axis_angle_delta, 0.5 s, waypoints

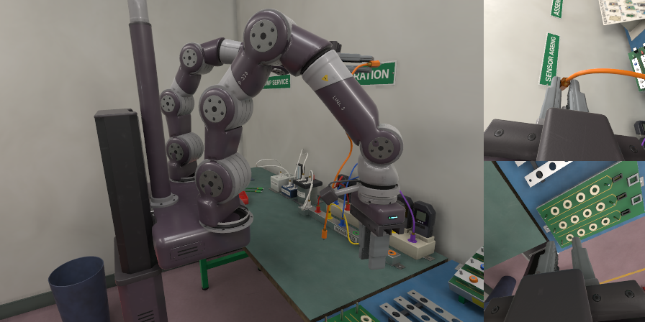R 263 -438 206, 0 1 -100, -29 -96 -1, 23. L 412 -262 575, 50 -85 -13, -15 6 -99, 13. Base. Camera -149 -772 533, 39 88 -25, 91 -42 -5

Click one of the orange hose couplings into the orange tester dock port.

left position: 0.0 0.0 0.0; gripper: 0.0
base: 0.0 0.0 0.0
